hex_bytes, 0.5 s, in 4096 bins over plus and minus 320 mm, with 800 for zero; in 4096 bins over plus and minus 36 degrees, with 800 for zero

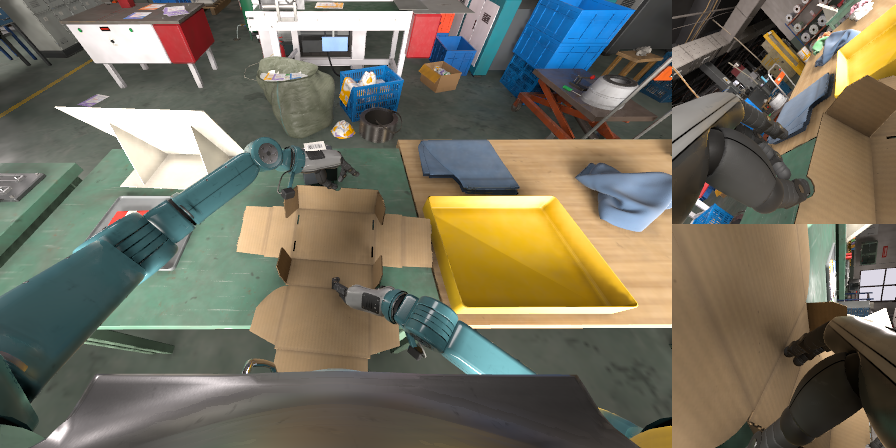R 61 563 205, 3 78 63, -100 -3 9, 96, tips 15 -13 123, 21 106 124, 4 106 125. L 11 436 457, 38 91 18, -83 42 -37, 31, tips 15 -27 124, 21 -96 127, 4 -51 125. Base. Head 0 54. Camera 1378, 0 81 58, 100 0 0

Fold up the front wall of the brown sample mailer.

800800800800800800000800800800800800800800800800800800800800800800B618017DD803800800800800800800800800800800800
